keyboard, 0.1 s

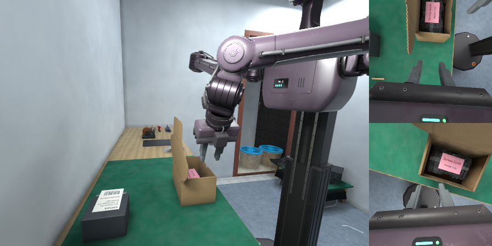R 129 203 649, -19 98 -11, -57 -2 82, 35. L 80 185 468, -6 91 42, 98 -3 20, 35. Base. Camera 442, 0 18 98, 100 -3 0

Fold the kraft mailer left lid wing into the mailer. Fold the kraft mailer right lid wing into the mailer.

R> a3 r2 w8 e5 L> a18 f1 w1 i1 j1
